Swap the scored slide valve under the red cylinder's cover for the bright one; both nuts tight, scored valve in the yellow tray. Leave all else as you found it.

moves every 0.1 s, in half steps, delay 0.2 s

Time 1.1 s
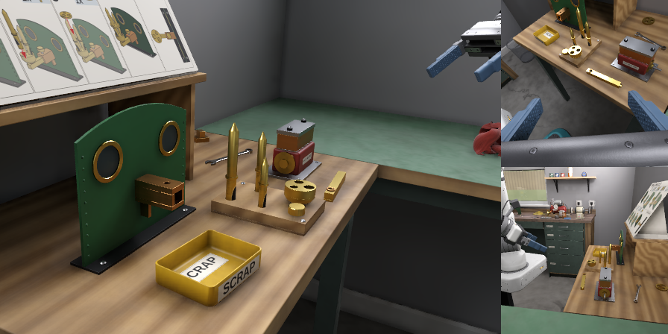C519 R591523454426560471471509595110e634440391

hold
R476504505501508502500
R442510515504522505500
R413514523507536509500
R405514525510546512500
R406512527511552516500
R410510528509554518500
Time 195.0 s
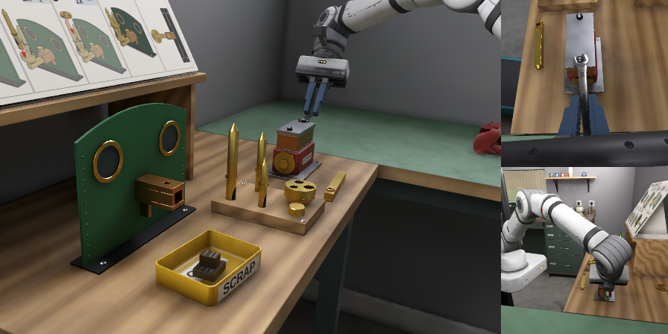C519 R538554498474579444409500542010e595483451

R525498478498552499500
R522498477499546498500
R514498483499530498500
hold
hold
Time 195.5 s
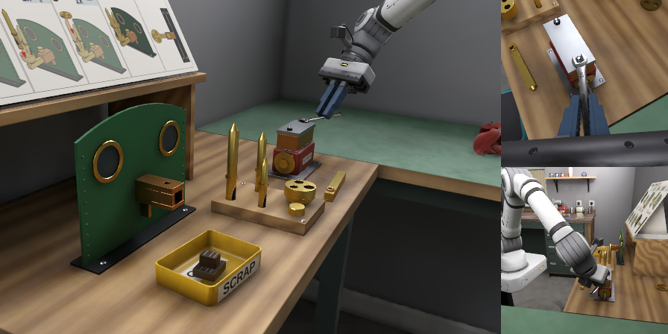C519 R544554494452579462437499578010e606465440

hold
R507500490498516501500
R512500482498532501500
R516498475498542501500
R513498473498542499500
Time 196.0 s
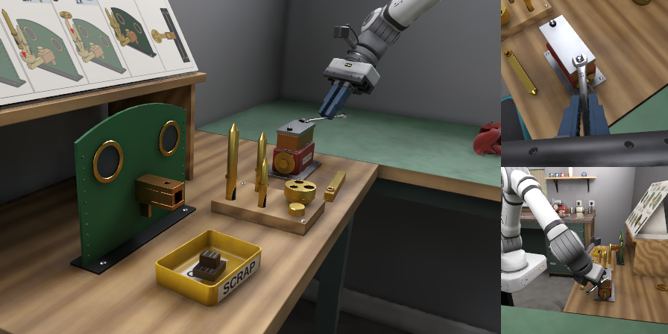C519 R544554493449579466444500583010e608463438

R511500472498542499500
R509500473498540499500
R506500477498526499500
hold
hold
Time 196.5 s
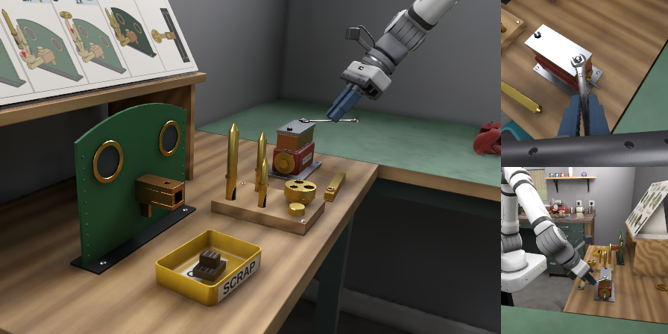C519 R547554488440579487479499598010e613453426

hold
R499498498498486501500
R499498504498476501500
R503498510498480501500
R509498510
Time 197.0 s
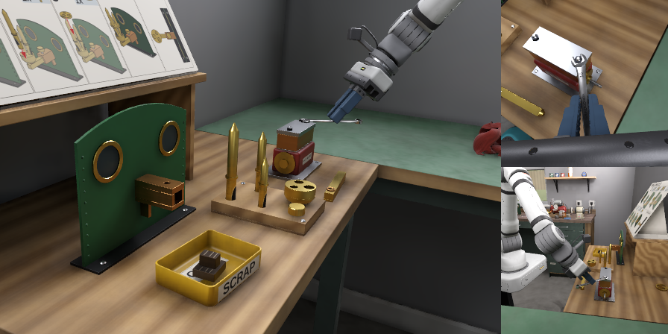C519 R547554487440579489481500598010e613453425

R515494510
R515490508502502501500
R507474502504512505500
R495460491507524510500
R482464466506538515500
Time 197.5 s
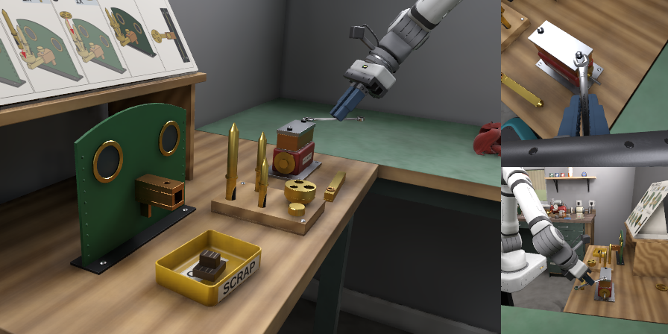C519 R549553490440578483473500596010e614454428

R474480445502550516500
R470492434500560515500
R472496431499568511500
R475500428497570505500
R476502424494570500500
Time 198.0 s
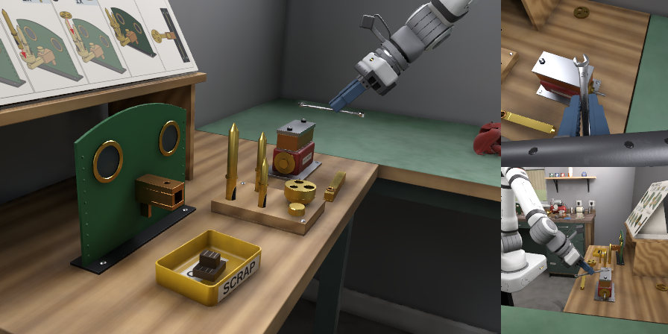C519 R545547481431571509508495600010e618445410

R479502421490564495500
R481504420487556491500
R481504426488544493500
R481506435490532495500
R487516456494522493500
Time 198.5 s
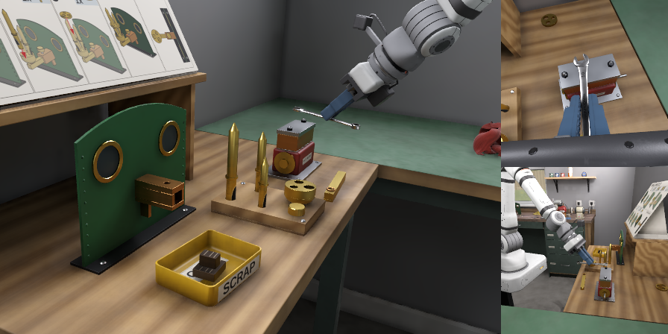C519 R539547461447574541561499579010e621440390

R495524476494516493500
R498520492496508495500
R499508498
R500500500500500500500
hold
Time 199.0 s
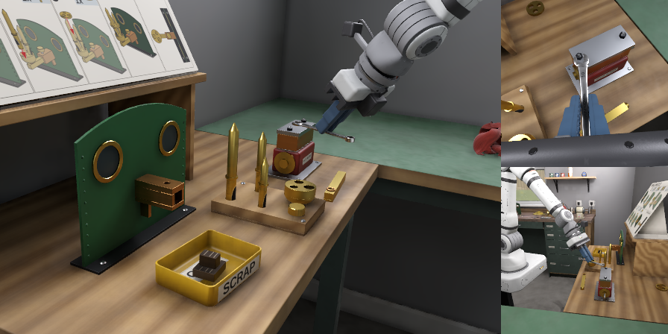C519 R537551451459579546575500566010e618440388

hold
R503506503500498500500
R504512505500496500500
R502512506500496500500
R499508502500496500500
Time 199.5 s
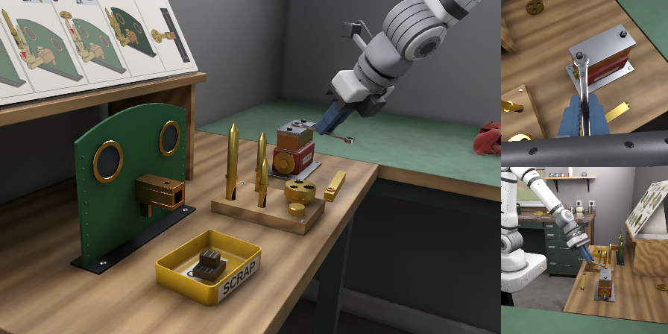C519 R537551451459579546575500566010e618440388

R497506503
R493506504
R489504505500502500500
R487500506
R489500505500506500500
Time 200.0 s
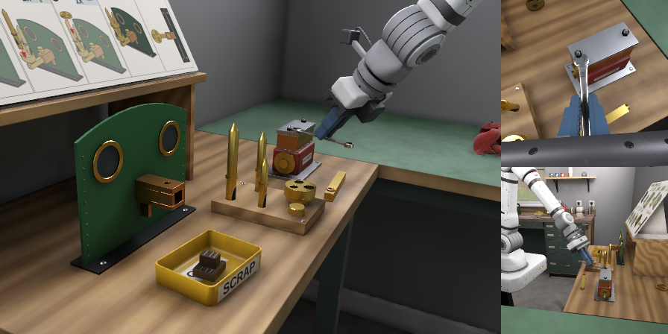C519 R536554452458579545573500568010e616441390

R490500503500508500500
R491500498500510500500
R493500498500508500500
hold
hold
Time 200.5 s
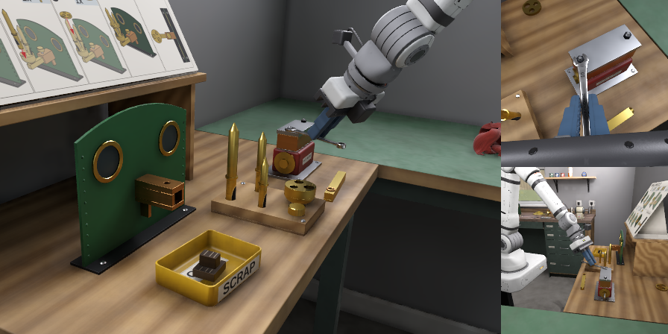C519 R534554453461579547577500564010e613442391

hold
R491500496501516502500
R483500492501532502500
R476500488500546500500
R471500487498550501500
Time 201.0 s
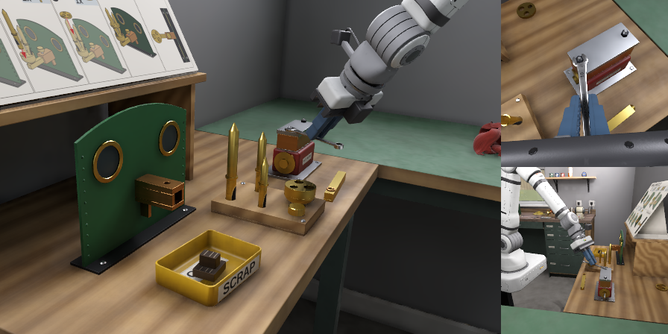C519 R533554453465579551582500557010e612442390

R468500490499554502500
R467500493501554502500
R465500495501552502500
R468500497501548502500
R477500500501530502500
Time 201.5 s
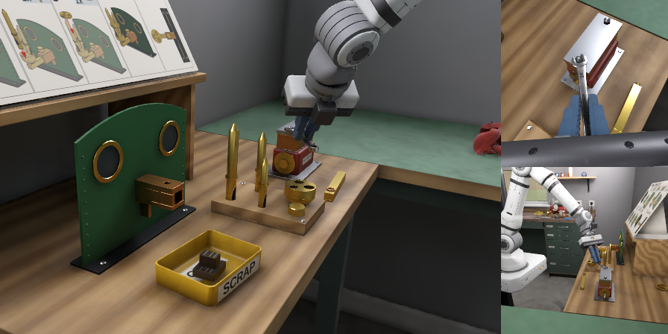C519 R527554450491579561599499516010e600445390

R487500499501512502500
hold
hold
R488500501501512502500
R482500503501524502500
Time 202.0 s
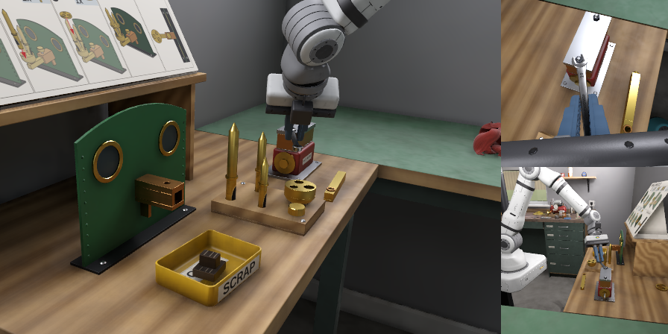C519 R524554449502579562600499498010e592449391

R476500503501532502500
R474500505501530502500
R475500507501530502500
R477500507501528502500
R481500506501518502500
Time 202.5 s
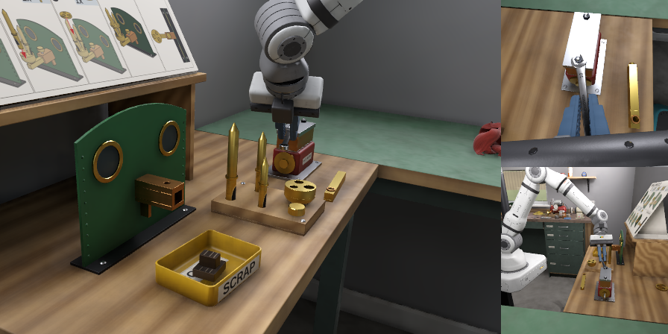C519 R521554449516579560597499476010e585452392

hold
R493498504501500504500
R493498504
hold
R497500503501492502500
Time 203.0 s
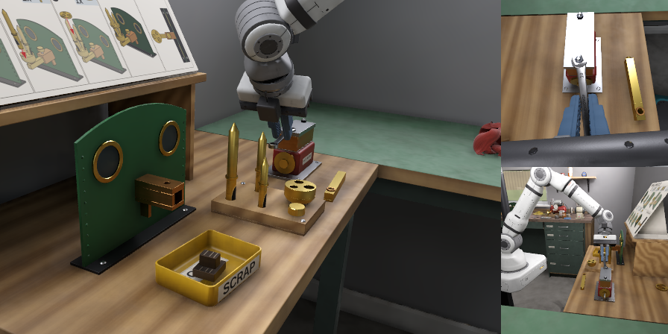C519 R519554450522579557594499465010e580456394

R502500501501480502500
R507498496501478502500
R506498492501486502500
R502496485
R501494481
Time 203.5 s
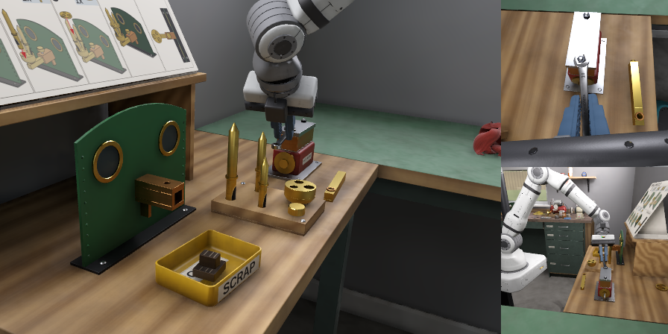C519 R520554449515579559597500475010e583454393

R499482484500498500500
R498464494502494501500
R493452510504484507500
R484448525508470514500
R476456540513456517500
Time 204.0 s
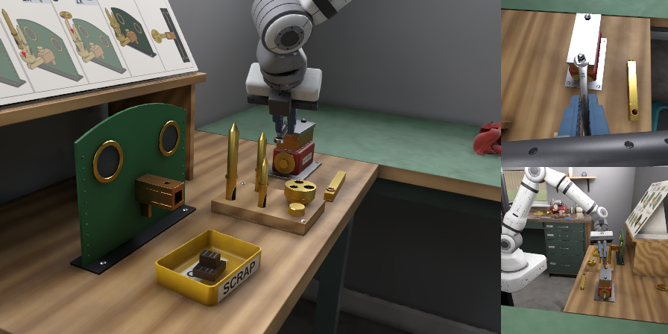C519 R519549447513578561598501479010e586451391

R469468551515448515500
R464482554513444511500
R464490556511440509500
R465494552510436507500
R466496549510434505500
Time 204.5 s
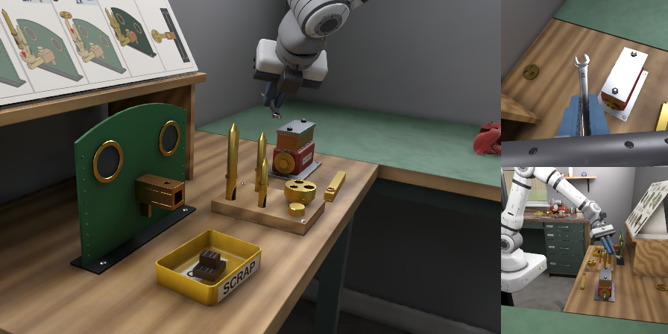C519 R512541458477572566597512520010e597446391

R467500545509434502500
R471506544508432498500
R470510542508428498500
R470514542511424501500
R472518539511422501500
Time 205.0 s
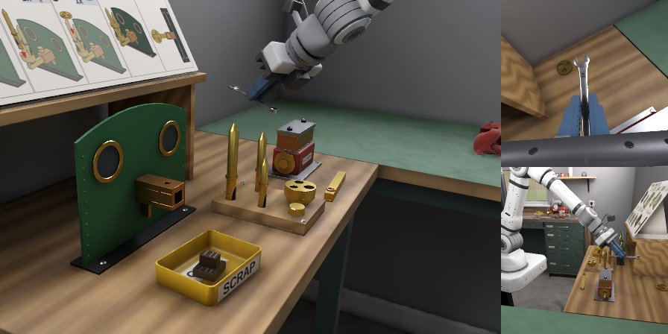C519 R504541470442567547570511571010e601447399

R473522537511422501500
R477532529508422498500
R482536526507422496500
R488540522507424494500
R489544520507426494500
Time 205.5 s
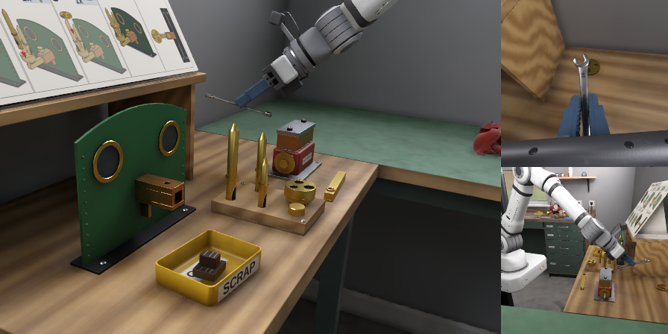C519 R497548478425566505510503599010e596455417

R493546519506430492500
R495546520507434490500
R495546520507440490500
R493546521509446489500
R495552518509454489500
